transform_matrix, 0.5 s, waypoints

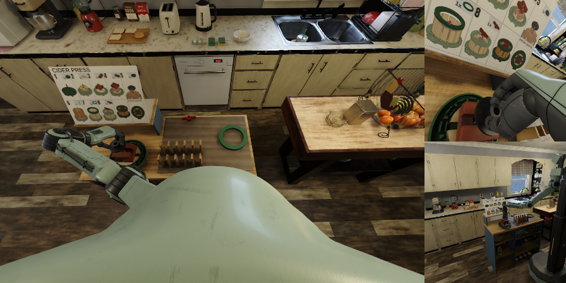R 490 534 1010, -1 -2 -100, 87 -49 0, 26, tips 20 35 148, 28 80 149, 5 82 150, -16 76 145. Base. Camera 97 3 1743, 50 1 -87, 3 -100 0
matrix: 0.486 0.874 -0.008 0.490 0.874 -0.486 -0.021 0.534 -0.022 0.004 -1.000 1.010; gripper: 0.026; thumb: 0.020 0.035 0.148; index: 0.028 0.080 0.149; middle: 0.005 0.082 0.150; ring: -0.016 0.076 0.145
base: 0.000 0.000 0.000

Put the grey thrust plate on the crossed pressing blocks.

matrix: 0.486 0.874 -0.009 0.490 0.874 -0.486 -0.022 0.534 -0.024 0.003 -1.000 0.968; gripper: 0.011; thumb: 0.022 0.057 0.141; index: 0.027 0.066 0.146; middle: 0.006 0.073 0.147
